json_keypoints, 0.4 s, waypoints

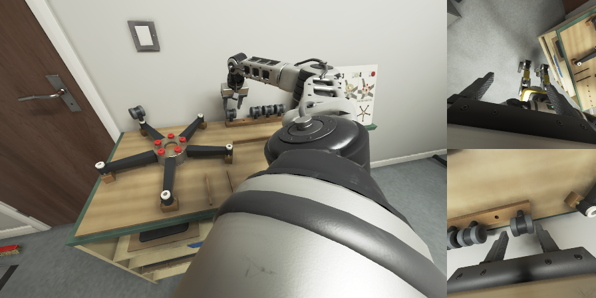R 383 -679 117, 19 -23 -95, 75 66 -1, 57. L 295 235 485, 0 0 -100, 0 -100 0, 110. Base. Head -60 42. Camera 82 -73 449, 37 -64 -67, -87 -50 0
{"right": {"points": [360.0, -651.2, 231.6, 354.4, -704.6, 117.5, 412.1, -653.4, 116.8]}, "left": {"points": [295.2, 234.7, 605.1, 295.2, 169.7, 485.1, 295.0, 299.7, 485.1]}, "base": [0.0, 0.0, 0.000], "head": [-1.048, 0.732]}

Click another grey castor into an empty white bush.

{"right": {"points": [366.4, -658.9, 193.3, 363.1, -713.5, 79.8, 420.4, -662.1, 79.5]}, "left": {"points": [295.2, 234.6, 605.2, 295.2, 169.6, 485.2, 295.0, 299.6, 485.2]}, "head": [-1.046, 0.732]}
